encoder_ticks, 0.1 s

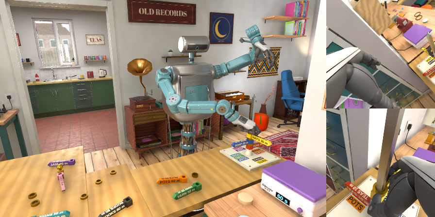R joints 64 13 -60 64 62 -47 35, 607 28 135, -13 53 -84, 97 25 0, 17, tips 17 24 106, 17 67 108, 6 45 65. L joints 125 48 -77 101 87 -99 52, 468 229 495, 0 0 -100, -100 0 0, 96, tips 15 12 123, 21 -106 124, 4 -106 125. Torso joints 384. Base. Camera 1305 -796 559, -88 39 -26, 41 91 -3
2773,2192,1364,2777,2757,1511,2450,17,17,24,106,17,67,108,6,45,65,3469,2590,1168,3194,3041,925,2644,96,15,12,123,21,-106,124,4,-106,125,384,0,0,2048

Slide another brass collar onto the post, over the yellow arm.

2775,2193,1365,2779,2756,1507,2454,20,17,22,106,17,70,108,6,45,65,3469,2590,1168,3194,3041,926,2644,96,15,12,123,21,-106,124,4,-106,125,384,0,0,2048
